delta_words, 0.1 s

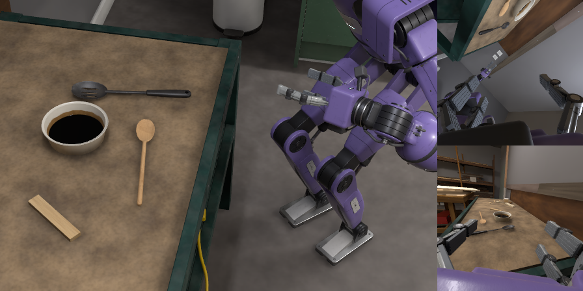R -157 1100 1859, -43 7 -90, -89 12 43, 128. L 207 1051 1290, -80 11 59, -57 -43 -70, 122. Camera 1307, 2 69 72, 100 -3 0

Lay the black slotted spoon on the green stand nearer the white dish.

R right 0 L left 22 down 8 away 12 tipnear 8 tipleft 1 close 5
